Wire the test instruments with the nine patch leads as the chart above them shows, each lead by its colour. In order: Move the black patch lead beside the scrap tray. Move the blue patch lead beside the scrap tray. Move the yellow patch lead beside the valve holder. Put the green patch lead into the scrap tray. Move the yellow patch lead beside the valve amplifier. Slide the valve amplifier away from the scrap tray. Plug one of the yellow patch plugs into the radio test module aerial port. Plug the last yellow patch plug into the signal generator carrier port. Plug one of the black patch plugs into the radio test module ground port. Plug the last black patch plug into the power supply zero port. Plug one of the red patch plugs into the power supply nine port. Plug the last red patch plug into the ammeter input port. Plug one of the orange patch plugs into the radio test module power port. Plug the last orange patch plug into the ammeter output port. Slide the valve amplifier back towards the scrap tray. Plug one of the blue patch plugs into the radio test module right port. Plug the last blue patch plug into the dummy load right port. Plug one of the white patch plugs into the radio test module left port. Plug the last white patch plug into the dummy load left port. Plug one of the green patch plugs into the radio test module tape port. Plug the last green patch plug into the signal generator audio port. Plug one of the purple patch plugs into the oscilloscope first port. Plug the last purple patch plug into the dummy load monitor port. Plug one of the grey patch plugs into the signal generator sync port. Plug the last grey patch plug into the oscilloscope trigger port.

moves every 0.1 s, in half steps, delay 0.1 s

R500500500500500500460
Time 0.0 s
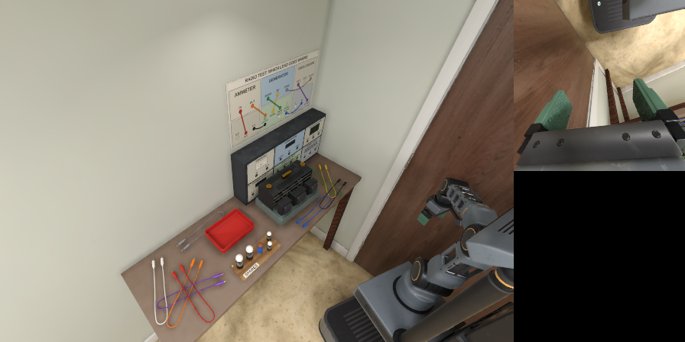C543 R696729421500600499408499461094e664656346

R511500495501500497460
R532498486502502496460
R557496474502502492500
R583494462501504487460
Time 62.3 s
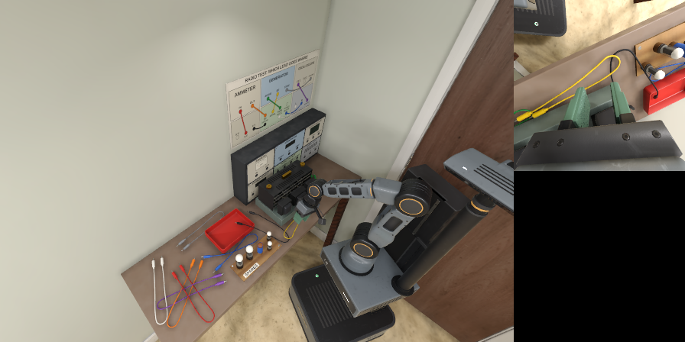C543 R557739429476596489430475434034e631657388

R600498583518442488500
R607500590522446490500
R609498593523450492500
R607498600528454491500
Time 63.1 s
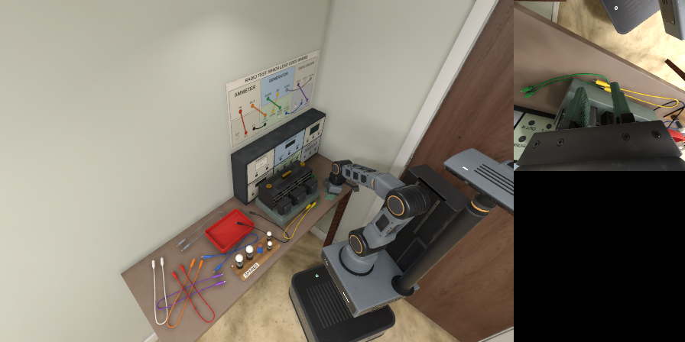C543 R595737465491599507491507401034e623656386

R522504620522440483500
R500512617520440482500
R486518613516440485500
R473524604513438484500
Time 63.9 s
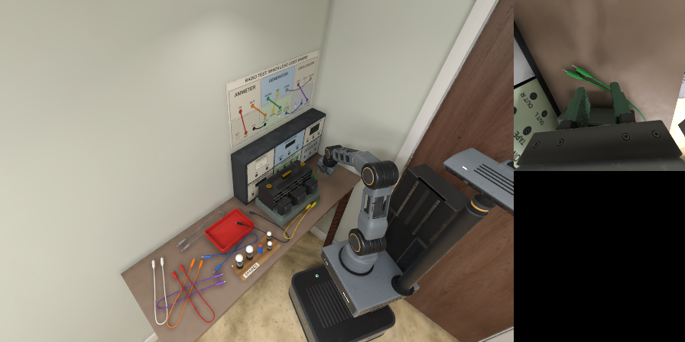C543 R595744510498597526577518439034e613660424

R470538546504438481500
R478540531500442481500
R485538522497446481500
R492532510497458485500
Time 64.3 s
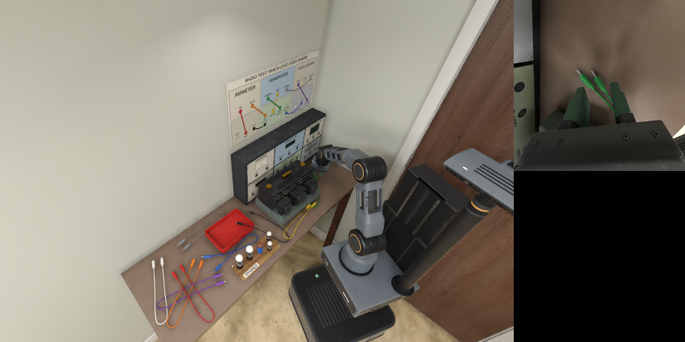C543 R590752519499597526597507477034e610665434

R497522502498472489500
R500510500
hold
R500500500500500500500
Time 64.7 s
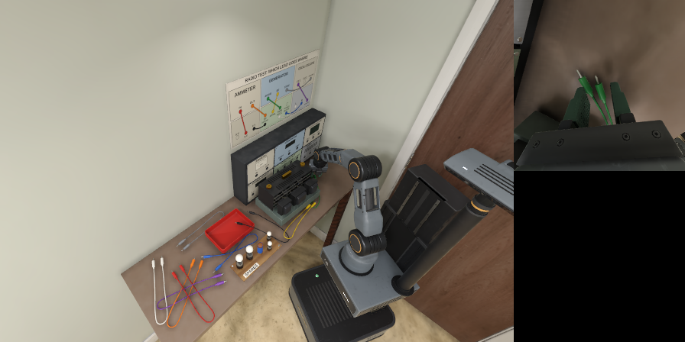C543 R590756520501597524600500494034e609666436

hold
R500500500500500500486
R504504499500498500500
R506506498
R506508498500498500500
R504504499
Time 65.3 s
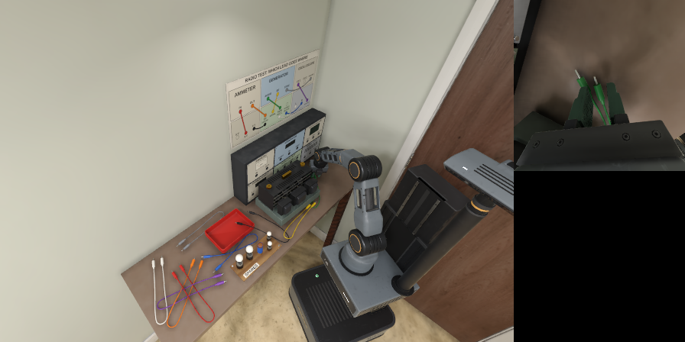C543 R591757519501597524600500496020e609666436

R502504499
R500506500
R500510500
R500512500
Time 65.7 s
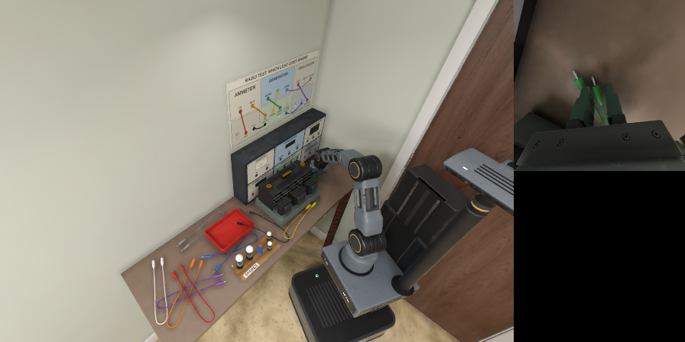C543 R591758519501597524600500496020e609666436

R500512500
R500512500
R500500500
hold
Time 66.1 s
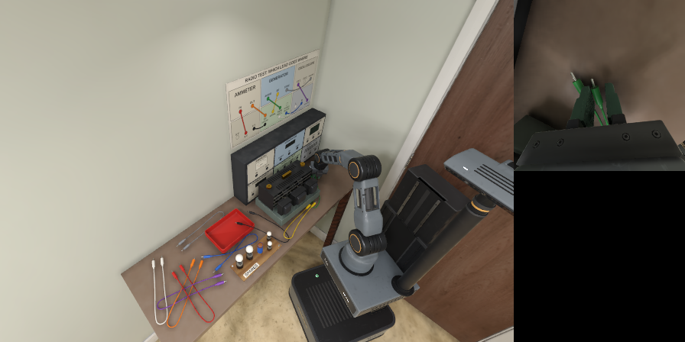C543 R591759519501597525600500496020e609667437

hold
hold
hold
hold
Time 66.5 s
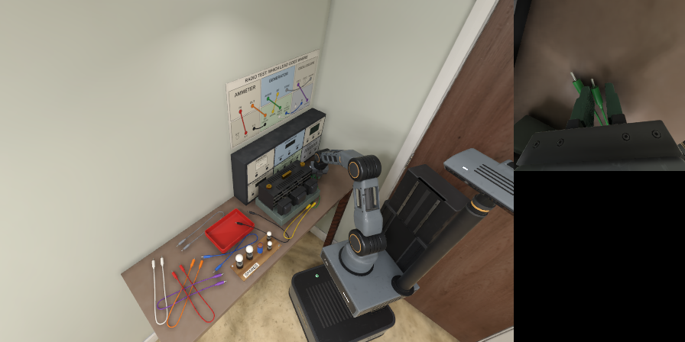C543 R591759519501597524600500496020e609667437

hold
hold
hold
R502502499
R502508499
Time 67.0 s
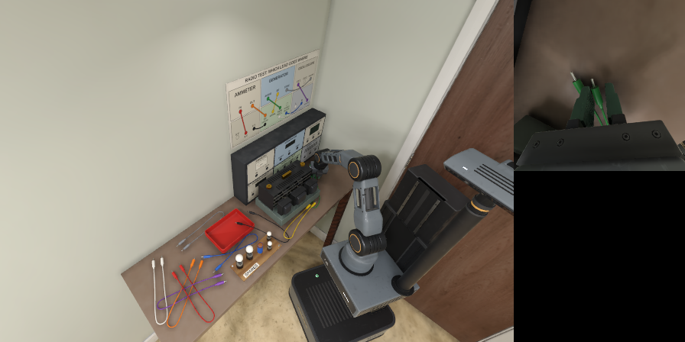C543 R591759519501597524600500496020e609667437

R500512500
R500500500
hold
hold
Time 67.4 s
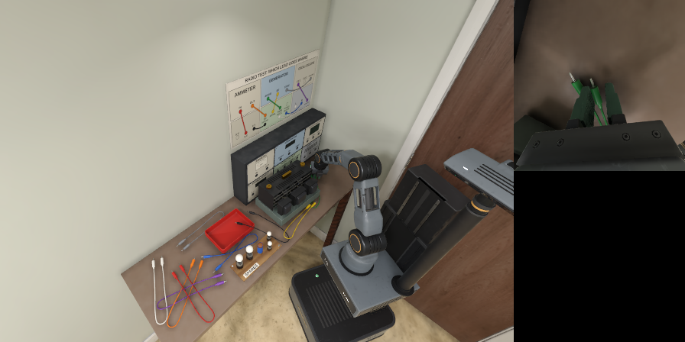C543 R591759519501597524600500496020e609667437

hold
hold
hold
hold
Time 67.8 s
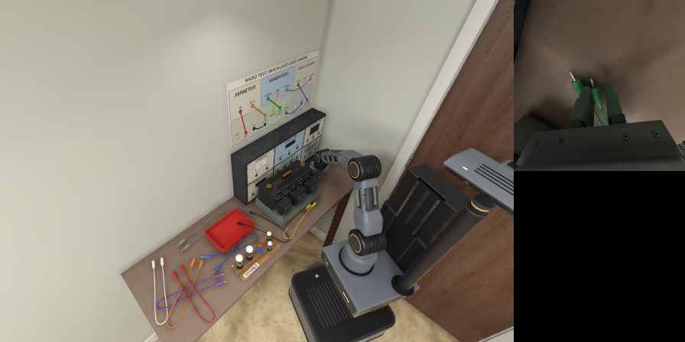C543 R591759519501597524600500496020e609667437

hold
hold
R498500501500500500534
hold
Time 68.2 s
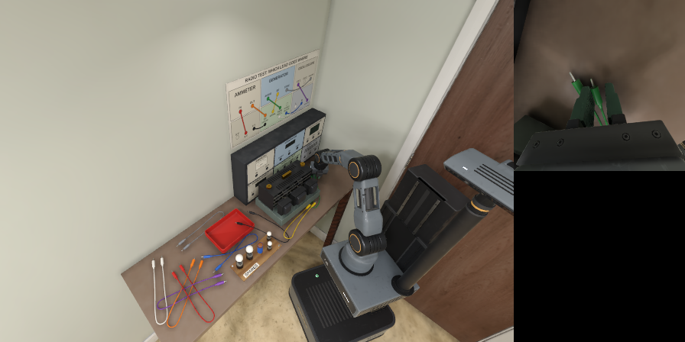C543 R591759519501597524600500496020e609667437

hold
hold
hold
hold
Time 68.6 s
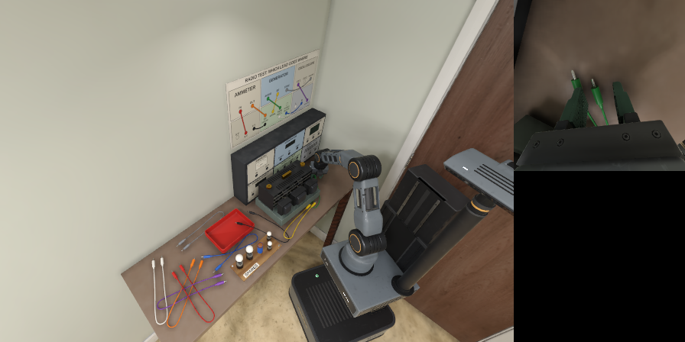C543 R591759519501597524600500496045e609667437

hold
hold
hold
R499492498
R499484498
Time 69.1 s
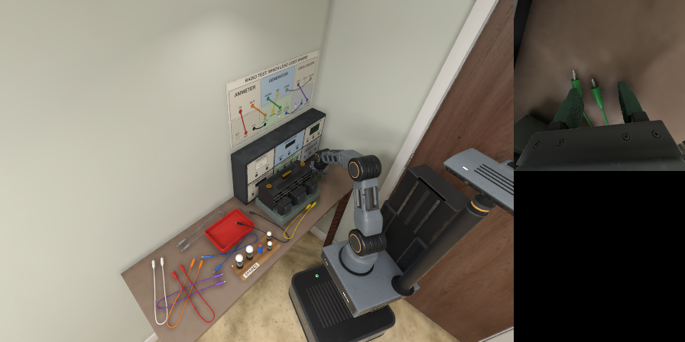C543 R591759519501597524600500496054e609667437

R498484501
hold
hold
hold
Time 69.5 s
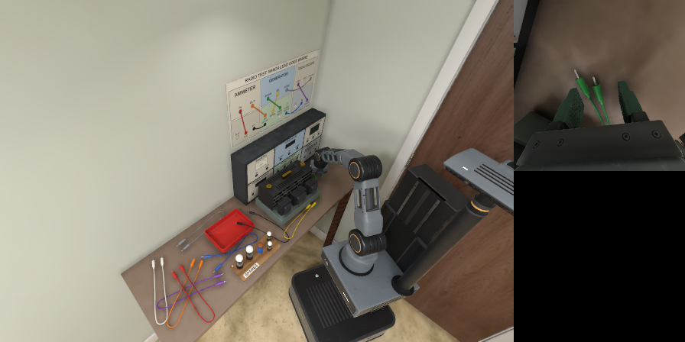C543 R591757520501597524600500496054e609666436

R502500499500500500466
R502502499
R502502499
hold
hold
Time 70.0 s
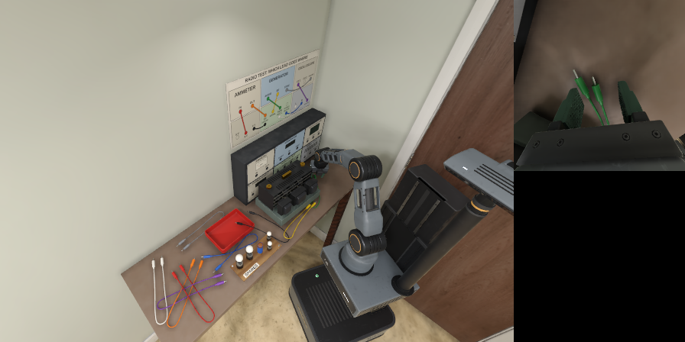C543 R591757519501597524600500496045e609666436

R500504500
R500510500
R500512500
R500512500
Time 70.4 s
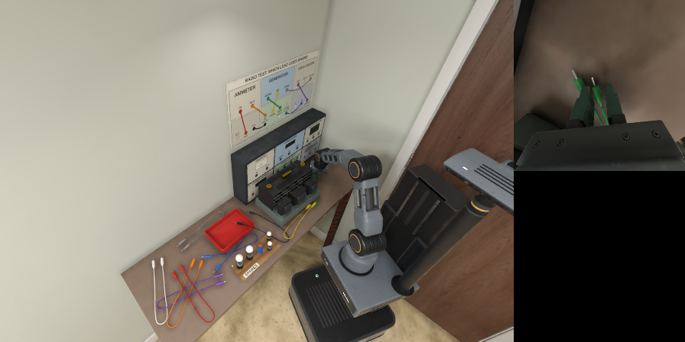C543 R591759519501597524600500496020e609667437

R500512500
R500512500
R500500500
hold
